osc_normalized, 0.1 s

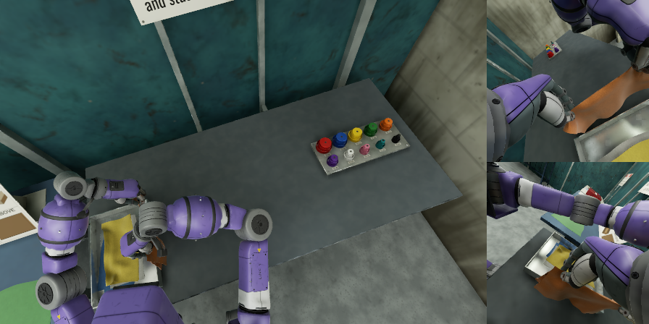R 438 44 167, -1 -1 -100, 0 100 -1, 0, tips 18 41 122, 23 55 125, 6 47 126, -11 43 56. L 610 46 168, -1 1 -100, 0 100 1, 0, tips 17 -38 123, 23 -54 125, 4 -48 126, -10 -43 55. Base. Camera 201 -268 989, 46 -8 -88, -30 -95 -8

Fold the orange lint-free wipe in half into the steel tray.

[0.000, 0.000, 0.000, 0.000, 0.000, 0.000, 1.00, 0.000, 0.000, 0.000, 0.000, 0.000, 0.000, 0.000, 0.000, 0.000, 0.000, 0.000, 0.000, 0.000, 0.000, 0.000, 0.000, 0.000, 0.000, 0.99, 0.000, 0.000, 0.000, 0.000, 0.000, 0.000, 0.000, 0.000, 0.000, 0.000, 0.000, 0.000, -0.007, 0.027, 0.000]
